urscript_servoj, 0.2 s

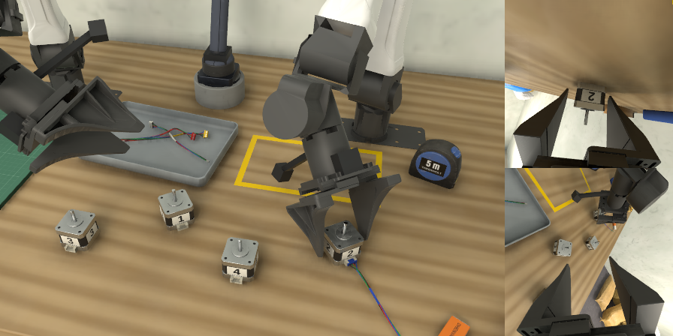R joints 23 9 108 29 45 57, 352 -17 150, 8 80 -59, 29 55 78, 68. L joints 21 -8 143 16 128 48, 352 270 19, 57 43 -70, -60 80 0, 68. Camera 797 250 509, -75 -17 -64, -22 97 0
servoj([0.4023, 0.1606, 1.8928, 0.5069, 0.7892, 0.9888]) # right
rq_move(25) # right
servoj([0.3699, -0.1339, 2.4952, 0.2856, 2.2272, 0.8439]) # left
rq_move(25) # left

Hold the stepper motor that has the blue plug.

rq_move(26) # right
servoj([0.3698, -0.1332, 2.4970, 0.2781, 2.2272, 0.8406]) # left
